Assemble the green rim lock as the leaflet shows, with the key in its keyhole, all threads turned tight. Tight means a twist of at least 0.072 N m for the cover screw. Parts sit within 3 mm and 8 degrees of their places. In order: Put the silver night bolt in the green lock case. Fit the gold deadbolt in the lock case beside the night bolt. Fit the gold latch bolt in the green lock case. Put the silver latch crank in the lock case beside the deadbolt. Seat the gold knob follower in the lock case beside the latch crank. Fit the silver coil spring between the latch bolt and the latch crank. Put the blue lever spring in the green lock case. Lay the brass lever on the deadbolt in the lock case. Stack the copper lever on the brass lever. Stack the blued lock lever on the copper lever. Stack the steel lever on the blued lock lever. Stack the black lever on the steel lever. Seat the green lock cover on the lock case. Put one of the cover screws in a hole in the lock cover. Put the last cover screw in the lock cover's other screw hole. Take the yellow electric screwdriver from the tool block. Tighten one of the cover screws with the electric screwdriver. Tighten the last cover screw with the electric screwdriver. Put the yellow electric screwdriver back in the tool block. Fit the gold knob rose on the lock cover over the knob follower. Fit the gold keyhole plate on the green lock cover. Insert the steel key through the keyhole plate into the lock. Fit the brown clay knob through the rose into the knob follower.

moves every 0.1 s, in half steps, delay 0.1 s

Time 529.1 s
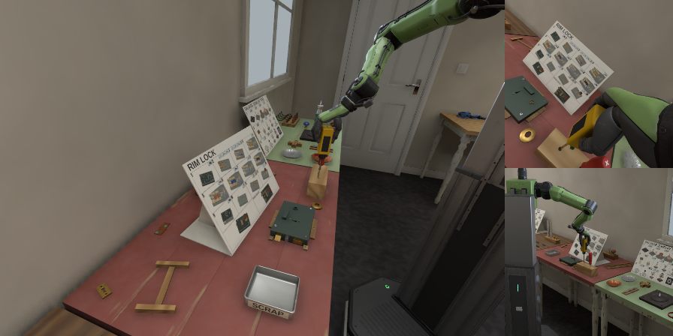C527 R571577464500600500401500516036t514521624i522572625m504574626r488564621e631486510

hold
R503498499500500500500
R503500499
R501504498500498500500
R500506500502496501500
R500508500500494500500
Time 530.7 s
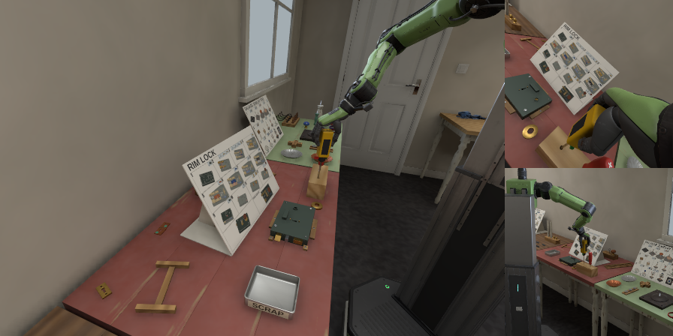C527 R572581463500600500400500509036t515521624i522571625m504573626r488563621e635491509

R502540501t502533489r500501500e503540499
R501558505t504534489m501487497e514560496
R495568509e525572493
R496546502e500546500
R502526497t504533489m500487496r500498500e486522504
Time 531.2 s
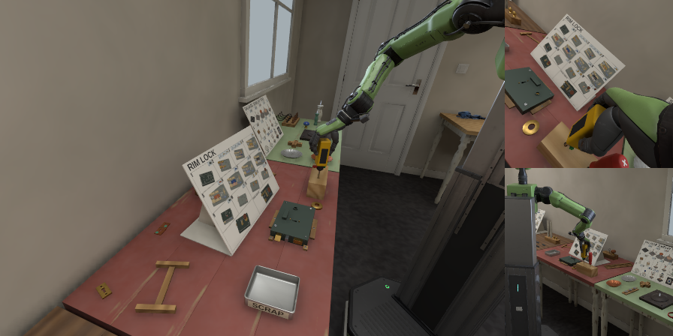C527 R572594464500600500400500509036t514521624i522571625m504573626r487564621e637503509

hold
hold
Rt503533489r500502500
hold
hold
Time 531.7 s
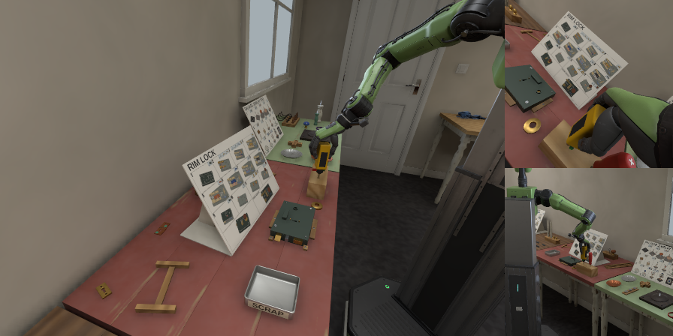C527 R572594464500600500400500509036t515521624i522571625m504573626r487564621e636504509

R501500498t501522494i499488497m500491497r501500500
Rt500505499i500497499m500498499r500499500
Rt500499500i500501500m500501500r500501500
Rt500498500i500502500m500502500r500503500
Rt500497500i500503500m500503500r500504500
